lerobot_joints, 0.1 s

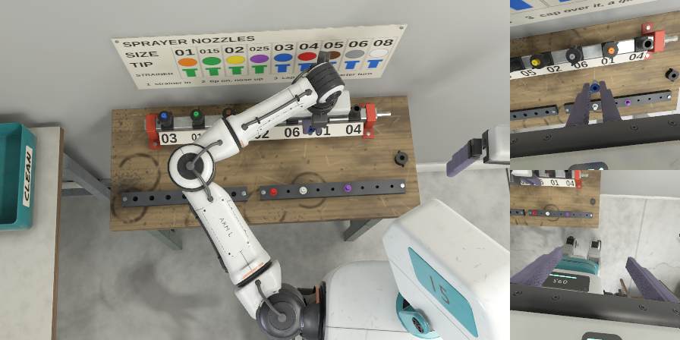R joints 152 22 -96 80 -34 115 -112, 300 -100 494, 0 0 -100, 0 -100 0, 128. L joints 102 39 -94 96 100 -93 63, 475 183 157, -1 0 -100, 11 -99 -1, 18. Torso joints 386. Base. Camera 46 279 1399, 25 2 -97, 6 -100 -1
{"right_j1.pos": 152.1, "right_j2.pos": 22.3, "right_j3.pos": -96.0, "right_j4.pos": 79.6, "right_j5.pos": -33.6, "right_j6.pos": 115.2, "right_j7.pos": -112.3, "right_grip.pos": 100, "left_j1.pos": 101.6, "left_j2.pos": 39.2, "left_j3.pos": -94.1, "left_j4.pos": 96.2, "left_j5.pos": 99.7, "left_j6.pos": -92.8, "left_j7.pos": 62.9, "left_grip.pos": 14, "t1.pos": 386.3, "forward.pos": 0.0, "left.pos": 0.0, "turn_left.pos": 0.0}

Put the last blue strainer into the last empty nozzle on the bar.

{"right_j1.pos": 152.1, "right_j2.pos": 22.3, "right_j3.pos": -96.0, "right_j4.pos": 79.6, "right_j5.pos": -33.6, "right_j6.pos": 115.3, "right_j7.pos": -112.3, "right_grip.pos": 100, "left_j1.pos": 101.6, "left_j2.pos": 29.9, "left_j3.pos": -93.6, "left_j4.pos": 86.6, "left_j5.pos": 100.1, "left_j6.pos": -93.0, "left_j7.pos": 62.7, "left_grip.pos": 12, "t1.pos": 385.9, "forward.pos": 0.0, "left.pos": 0.0, "turn_left.pos": 0.0}
